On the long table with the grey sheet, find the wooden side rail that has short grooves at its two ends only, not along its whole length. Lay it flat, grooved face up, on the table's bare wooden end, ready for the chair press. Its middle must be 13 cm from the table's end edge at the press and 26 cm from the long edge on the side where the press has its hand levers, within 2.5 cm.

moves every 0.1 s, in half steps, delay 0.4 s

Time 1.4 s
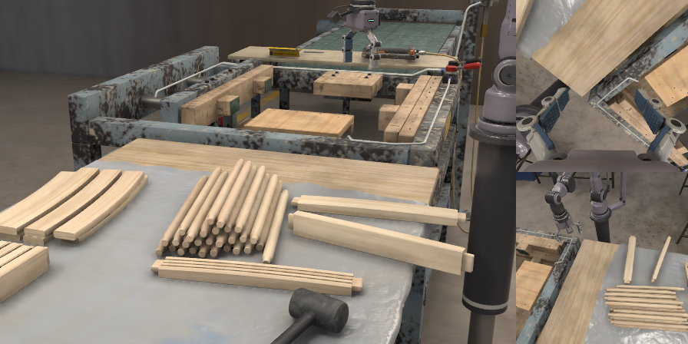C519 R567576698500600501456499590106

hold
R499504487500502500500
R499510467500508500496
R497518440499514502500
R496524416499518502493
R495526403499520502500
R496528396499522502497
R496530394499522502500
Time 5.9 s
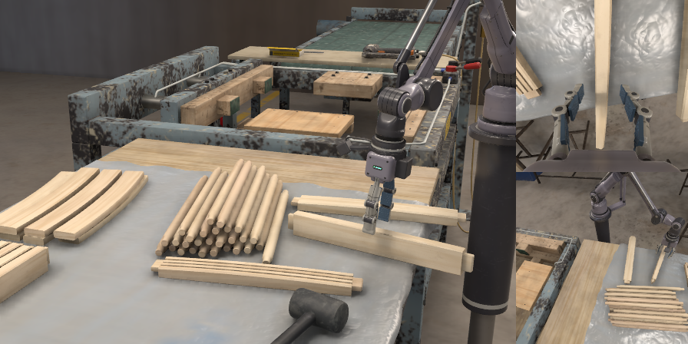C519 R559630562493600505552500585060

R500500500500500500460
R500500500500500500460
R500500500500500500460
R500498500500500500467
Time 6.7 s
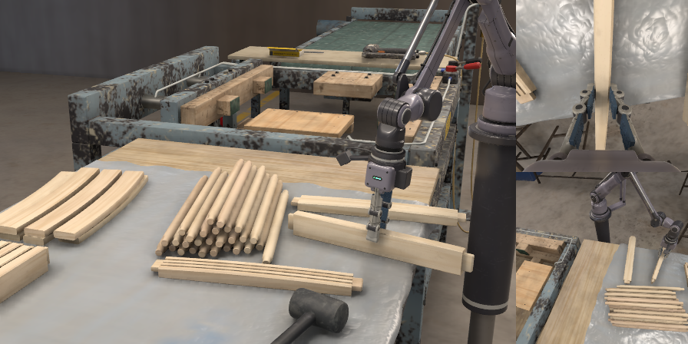C519 R559633562493600505552500585024

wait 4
R500476506
R498450514503498499500
R497424523505498498500
R498406532506498496500
R496406550509498495500
R497420570513498495500
R495450591518496492500
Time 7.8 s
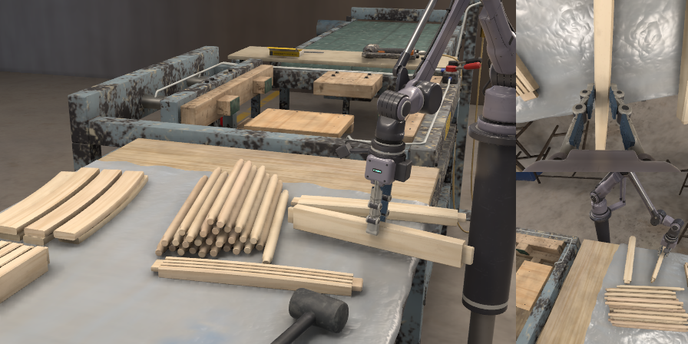C519 R559626564493600506551499586024

R493476605521494491500
R492494614522494490500
R494500614524496490500
R492502614524496490500
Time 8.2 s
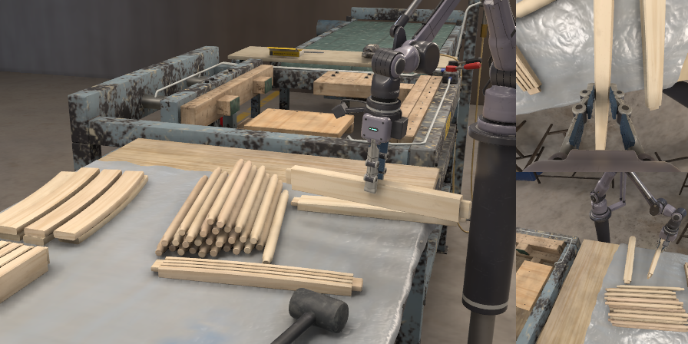C519 R558608576497599513550490586024

R492502614524494490500
R492502614522494490500
R492502612522496490500
R492502612524496490500
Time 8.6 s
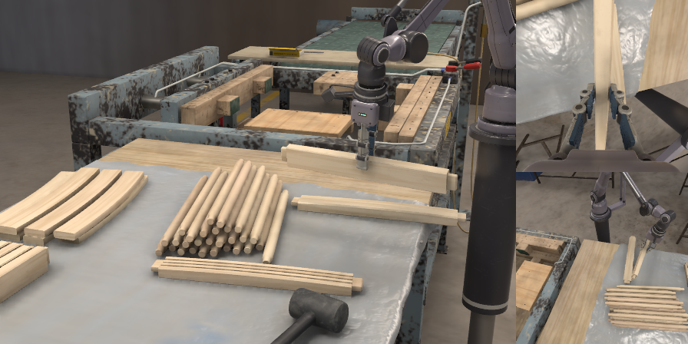C519 R557606600503596529545473585024

R492502614524494490500
R492502614524494490500
R491504611523494492500
R491508611523494492500
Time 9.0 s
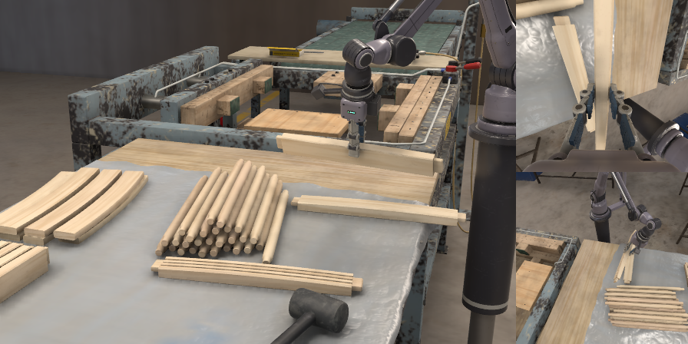C519 R555607625509589544539456581024

R491514611522496490500
R491532605522496490500
R492552596521496491500
R494568582518496494500
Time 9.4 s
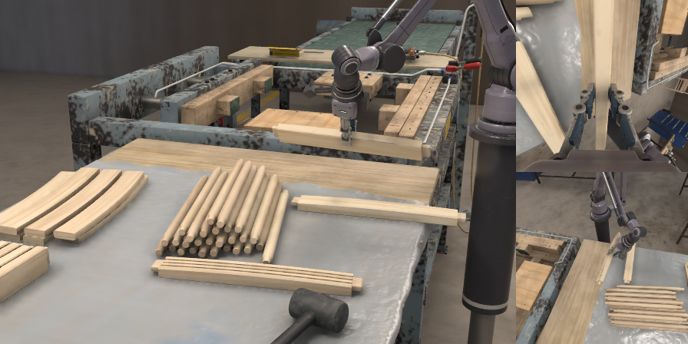C519 R554608650513580558532441574024

R493574569513496495500
R494566552510496496500
R495550537508498497500
R499526519
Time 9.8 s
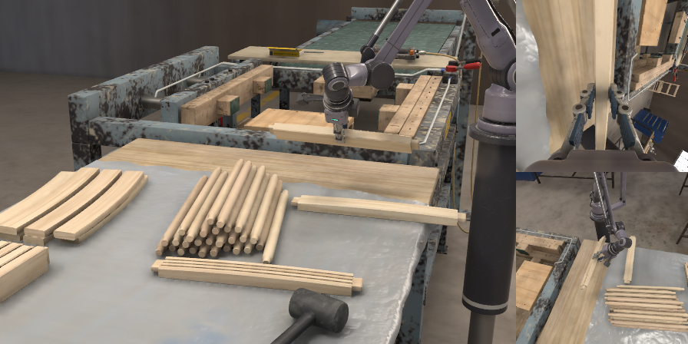C519 R552616672516570570525428565024

hold
hold
hold
hold
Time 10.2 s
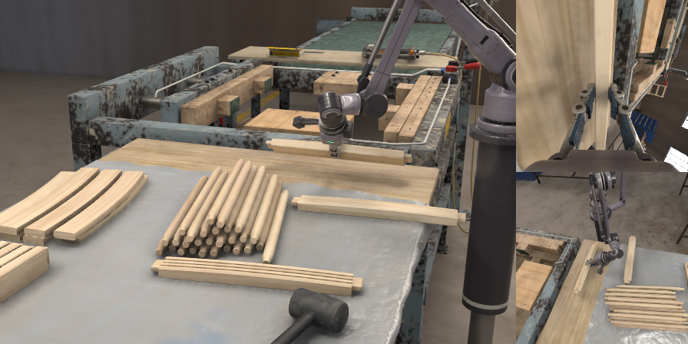C519 R551629682517564575521423561024

R498500499
hold
R498500499
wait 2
R501510498
R501520498
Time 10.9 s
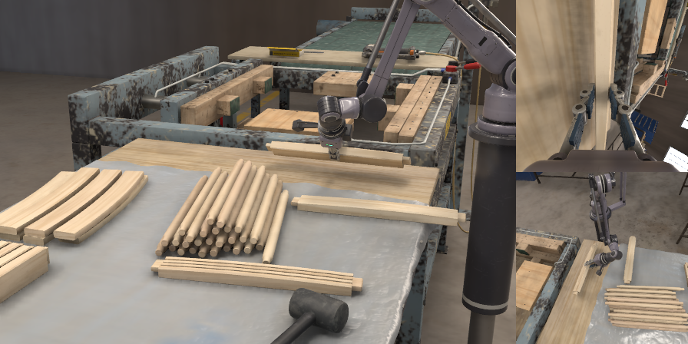C519 R551629682517564575521424561024

R500524500
R500522500
R500514500
hold
hold
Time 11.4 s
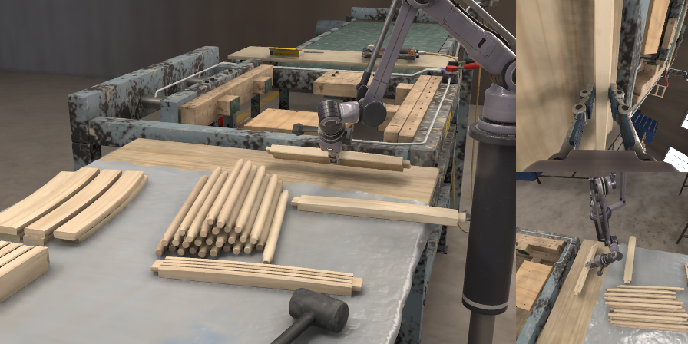C519 R551633682517564575521424561024

hold
R500500500500500500511
hold
hold
hold
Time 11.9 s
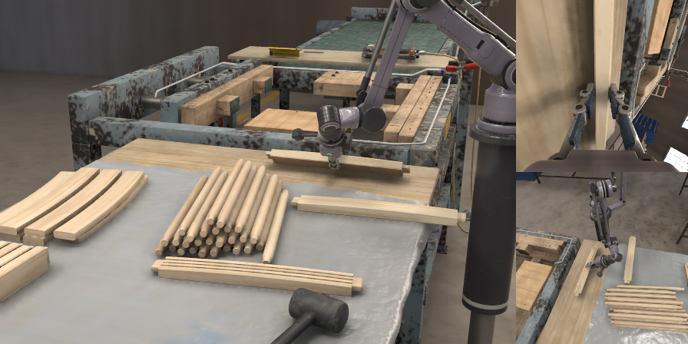C519 R551635682517564575521424561024

R498500495
R495502487
R492502482
R493502480
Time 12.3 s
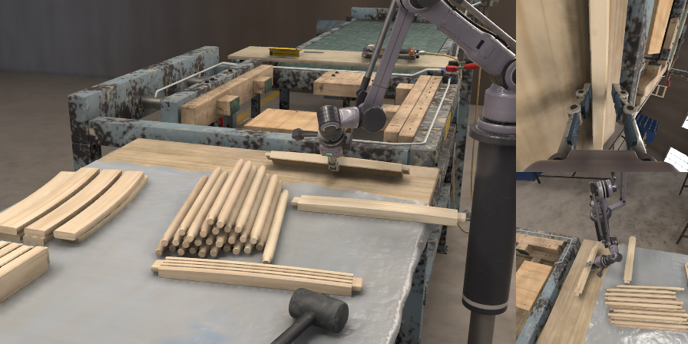C519 R551635682517564575521424561035

R494500478
R492496477
R493486475500500500507
R492472473497500501500
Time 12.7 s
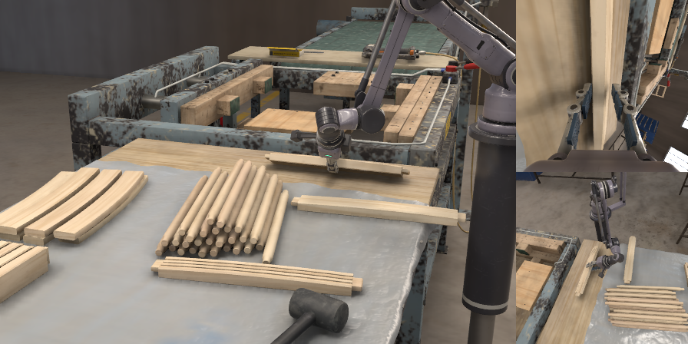C519 R550635679517564575521424561035

R490454472492500503515
R490436476482500506500
R493422480477500508513
R495418481475500509500
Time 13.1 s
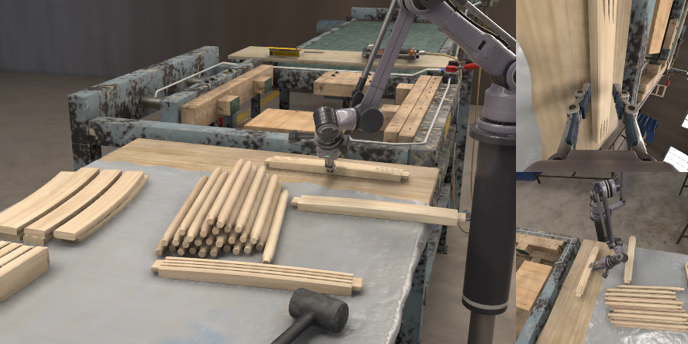C519 R548632673517565574521424561042

R494428482479500509507
R495444487484500506500
R497464492490498504500
R499484497
